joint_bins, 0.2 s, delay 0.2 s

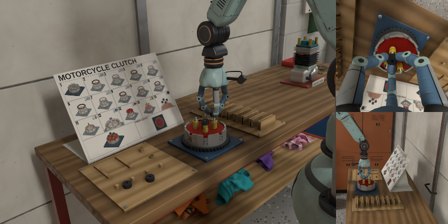R joints 2 21 120 0 34 -83, 411 -18 957, 0 -1 -100, 17 99 -1, 18, tips 0 -17 146, 15 8 146, -15 8 146. Torso joints 306. Base. Camera -214 694 1334, 72 -59 -37, -65 -75 -6

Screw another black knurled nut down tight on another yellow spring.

128 129 128 128 127 53 6 128 128 128 128 128 128 128 128 128 128 128 128 128
